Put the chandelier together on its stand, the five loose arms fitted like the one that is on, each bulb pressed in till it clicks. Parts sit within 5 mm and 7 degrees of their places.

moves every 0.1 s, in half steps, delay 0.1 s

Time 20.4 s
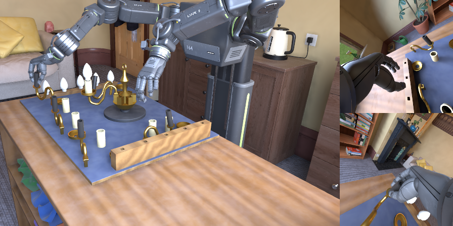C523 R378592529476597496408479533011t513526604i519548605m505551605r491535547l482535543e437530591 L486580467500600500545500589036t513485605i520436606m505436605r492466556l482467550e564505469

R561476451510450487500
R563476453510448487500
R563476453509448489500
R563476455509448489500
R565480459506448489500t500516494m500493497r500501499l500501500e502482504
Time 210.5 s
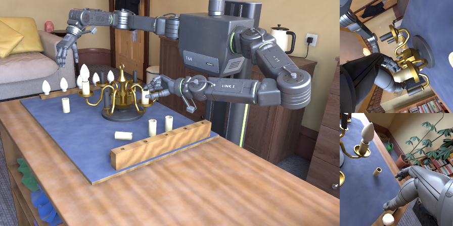C523 R398584566500600500455500411073t513496604i520582605m505582605r491534556l482533550e443549652 L484594511405529485519512402037t513486605i520436605m506436605r491466552l482467547e595569463

L539488502500502497500t500502500i500497500m500497500r500500502l500500501
L550488485499504489500l500500501
L550492468498508480500t500502500i500498500r500499501
L540500445497510472500l501500501
L527506427496512463500r500500501e475334496
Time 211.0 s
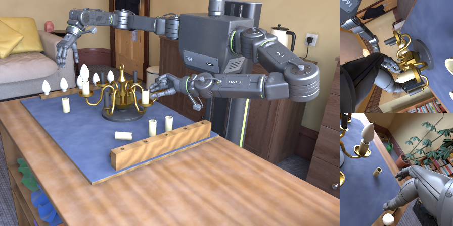C523 R398584566500600500455500411073t513496604i520582605m505582605r491534556l482533550e443549652 L490593510406533487517510402041t512487605i520434605m506434605r491466554l482467549e600561462

L511514412495512458500
L497520406493512454500e430356508
L483528408493514451500e407386511
L469536417493516451500e389418512
L453544427494518449500e372452511
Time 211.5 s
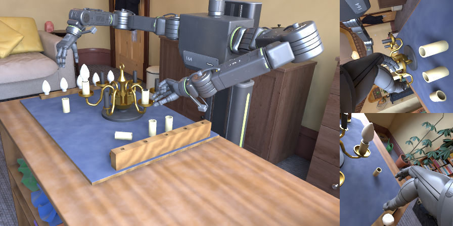C523 R398584566500600500455500411073t513496604i520582605m505582605r491534556l482533550e443549652 L492597495417555495509504401042t512488605i520434605m506433605r491466555l482467550e591533462

L437550438495520451500e358484513
L424556448496520453500e355518513
L418562456496520456500e355550516
L423564468497516465500e378568516
L438560482499510476500e408574514
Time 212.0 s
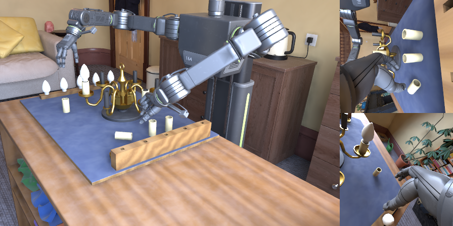C523 R398584566500600501455500411073t513496604i520582605m505582605r491534556l482533550e443549652 L480608483439579503496501400042t512488605i520434605m506433605r491466555l482467550e565530464

L461546492e444558510
Le471536505
L493512499
hold
hold
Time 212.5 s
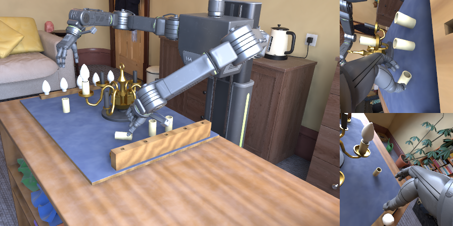C523 R398584566500600500455500411073t513496604i520582605m505582605r491534556l482533550e443549652 L472616480448585505492501400042t512488605i520434605m506433605r491466555l482467550e553540466

hold
hold
L494512501e492518501
L486524502t500497500i500503500m500503500e486536502
L480534502t500495500i500505500m500505500e483552502
L480534502t500495500i500505500e482550504
